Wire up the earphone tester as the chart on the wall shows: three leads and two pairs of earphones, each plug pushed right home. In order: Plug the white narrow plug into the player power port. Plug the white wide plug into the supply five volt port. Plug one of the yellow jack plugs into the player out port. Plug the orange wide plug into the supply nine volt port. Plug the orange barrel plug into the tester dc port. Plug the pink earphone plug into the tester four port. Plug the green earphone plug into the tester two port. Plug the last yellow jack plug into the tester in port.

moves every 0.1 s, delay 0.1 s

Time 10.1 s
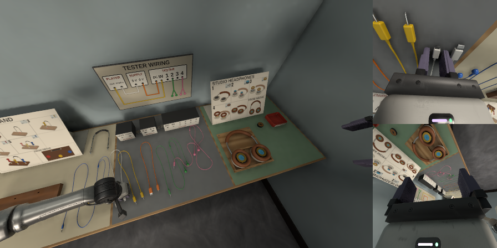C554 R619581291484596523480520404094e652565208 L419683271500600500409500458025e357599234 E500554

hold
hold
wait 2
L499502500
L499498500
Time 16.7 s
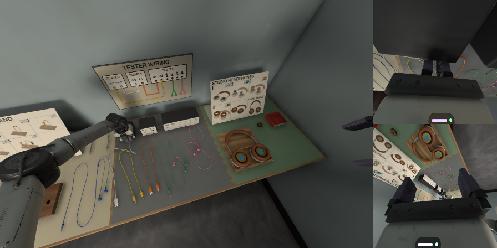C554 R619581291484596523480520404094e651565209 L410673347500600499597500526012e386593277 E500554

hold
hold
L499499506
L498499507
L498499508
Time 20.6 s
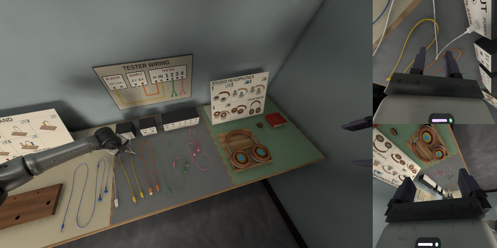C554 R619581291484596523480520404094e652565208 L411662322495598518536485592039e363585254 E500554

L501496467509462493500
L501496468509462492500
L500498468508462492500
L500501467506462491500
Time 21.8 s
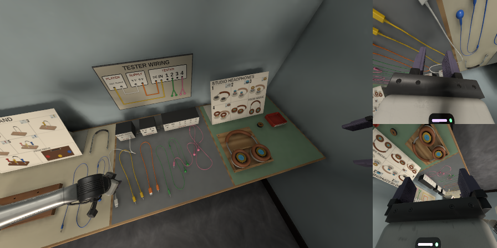C554 R619580291484596523480520404094e651565208 L412665279491596525403485519039e352588227 E500554

L500508467501463492500
L501507471501468493500
L501505476500474494500
L500503485500483496500
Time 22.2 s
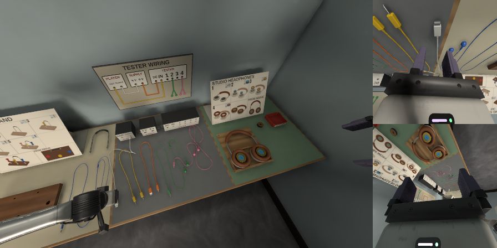C554 R619580291484596523480520404094e651565208 L412668265490597522405497470039e350588222 E500554

L500502493500491498500
hold
L501500499500499500500
hold
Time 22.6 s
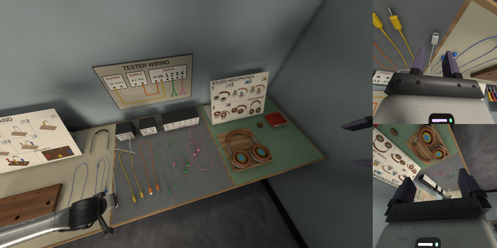C554 R619580291484596523480520404094e651565208 L412669262490597521409500458039e350588221 E500554

hold
hold
L499504501497500499490e501499504
L499510503494500497500e501500506
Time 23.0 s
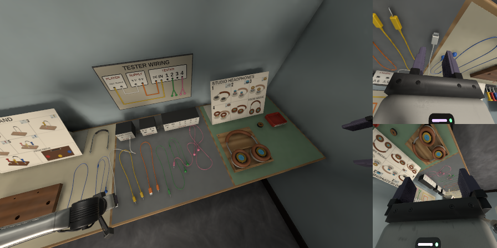C554 R619581291484596523480520404094e651565208 L412669262490598519409499458039e350588222 E500554

L499519506489500494500e504504512
L498525507485500493500e505508514
L498524506488500494500
L499519503494500497500
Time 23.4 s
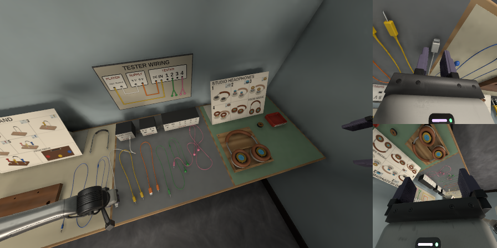C554 R619581291484596523480520404094e652565208 L411678265498600503409500458029e351590225 E500554

L500513500498500499500
L500507500
hold
hold
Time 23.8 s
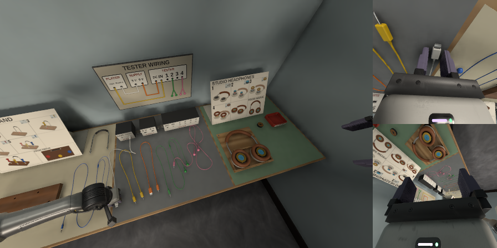C554 R619581291484596523480520404094e651565208 L411682265500600500409500458029e353593228 E500554

hold
hold
hold
L500500500500500500472
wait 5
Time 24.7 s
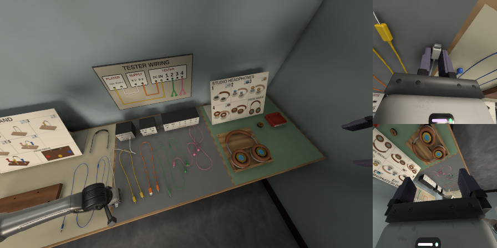C554 R619581291484596523480520404094e651565208 L411682265500600500409500458016e353593228 E500554

hold
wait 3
L500498500
L500496500
L498491501501504500500
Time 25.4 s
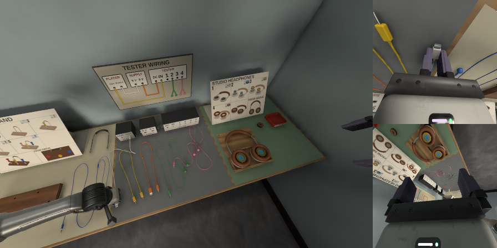C554 R619581291484596523480520404094e651565208 L411682265500600500409500458015e353592228 E500554

L495487503502511501500
L490486504503520503500
L486488506504528504500
L483491507505535506500
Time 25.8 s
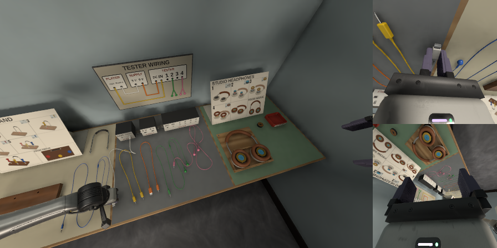C554 R619581291484596523480520404094e652565208 L408677266497600504402498478015e351588224 E500554

L481494508505539508500
L481495509504540509500
L482495511503539509500
L483495515502539509500
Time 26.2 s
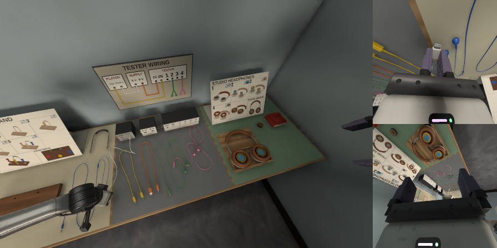C554 R619581291484596523480520404094e652565208 L401674270491599513407487533015e350585221 E500554

L484496519501540510500
L484496524500540510500
L486495527499540510500e501496508
L486495529498539511500
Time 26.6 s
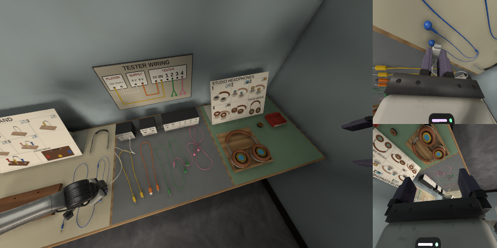C554 R619581291484596523480520404094e651565208 L395672277487597520437476574015e349584221 E500554

L486495529498539512500
L489496528497539511500
L495496530496538510500
L508497535494536509500
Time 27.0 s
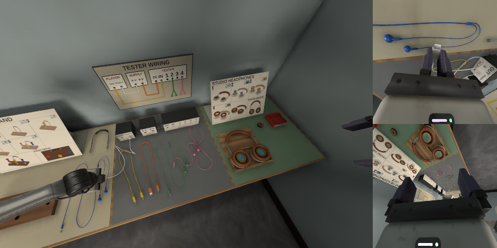C554 R619581291484596523480520404094e652565209 L389670291484595525499474597015e351583227 E500554

L522498538493533507500
L535498540491531504500
L543498541490530502500e525506553
L546499543489530501500e530506555
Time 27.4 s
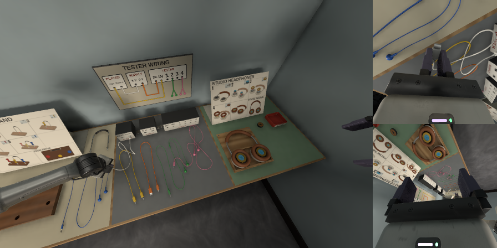C554 R619581291484596523480520404094e651565209 L399669307488597521545487588015e358587245 E500554

L547498544490529501500e535506554
L547499543490529500500
L547499543491530499500
L545499542492529498500
